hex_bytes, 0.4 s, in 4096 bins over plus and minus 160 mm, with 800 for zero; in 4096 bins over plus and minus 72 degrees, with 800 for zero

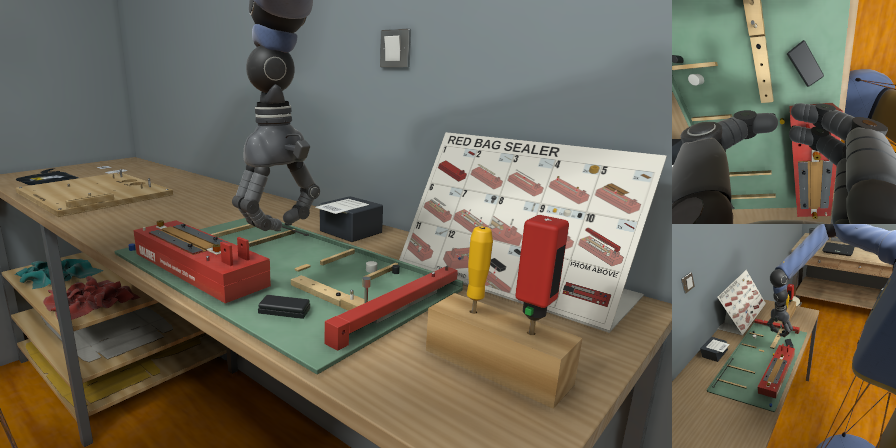R -97 269 842, 3 100 0, -80 2 -60, 14, tips 0 -19 158, 15 18 160, -15 17 160. Camera 406, 0 30 95, 100 0 0

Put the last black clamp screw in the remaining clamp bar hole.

B605C295D8137F2869E84800800800800800800800800800
